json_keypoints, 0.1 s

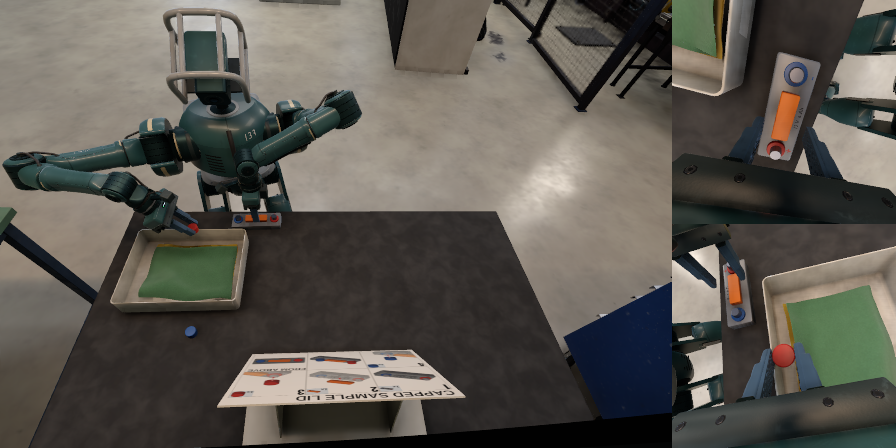R 331 -168 108, 13 55 -83, 97 -25 -1, 26. L 289 24 63, 0 -1 -100, -97 24 0, 50. Base. Camera 979 8 863, -56 25 -79, 33 94 6
{"right": {"points": [314.8, -234.1, 206.6, 308.4, -162.6, 107.7, 353.2, -174.1, 107.3]}, "left": {"points": [288.6, 25.1, 182.7, 254.6, 33.0, 62.6, 322.9, 15.8, 62.8]}, "base": [0.0, 0.0, 0.000]}

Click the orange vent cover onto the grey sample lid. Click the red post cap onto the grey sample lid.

{"right": {"points": [316.6, -185.3, 205.9, 322.8, -117.0, 106.9, 342.6, -122.1, 106.8]}, "left": {"points": [291.1, 61.3, 205.3, 256.9, 68.2, 85.2, 325.7, 53.1, 85.4]}}
